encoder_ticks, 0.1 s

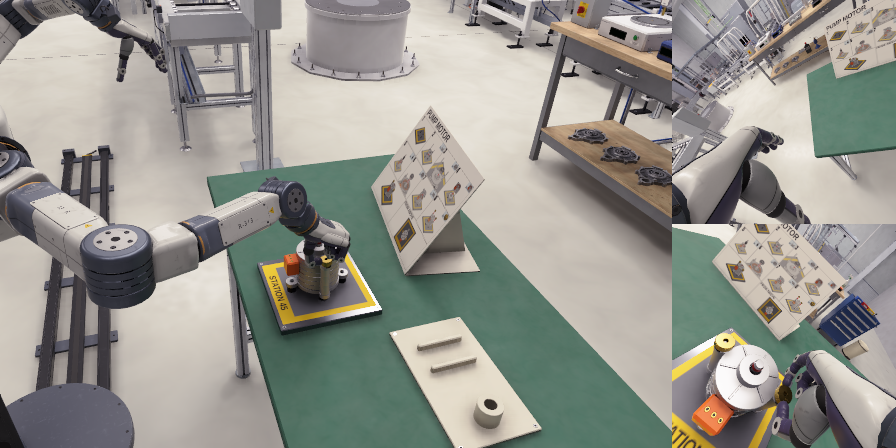R joints 106 87 -110 94 72 -53 32, 529 -564 982, 0 0 -100, 95 -31 0, 10, tips 15 29 106, 20 64 108, 6 44 63, -10 41 57, -22 41 52. L joints 116 34 -79 110 83 -98 74, 496 86 1226, 0 0 -100, -100 0 0, 96, tips 15 12 123, 21 -106 124, 4 -106 125, -13 -107 122, -28 -104 102. Torso joints 696. Camera -127 -1220 1714, 60 58 -56, 71 -70 4
3256,3042,795,3121,2866,1446,2411,10,15,29,106,20,64,108,6,44,63,-10,41,57,-22,41,52,3363,2440,1151,3301,2990,938,2895,96,15,12,123,21,-106,124,4,-106,125,-13,-107,122,-28,-104,102,696

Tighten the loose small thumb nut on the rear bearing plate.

3252,3038,795,3127,2839,1435,2463,0,20,48,97,21,44,96,6,45,63,-11,42,57,-21,41,52,3363,2439,1151,3300,2989,938,2895,96,15,12,123,21,-106,124,4,-106,125,-13,-107,122,-28,-104,102,696
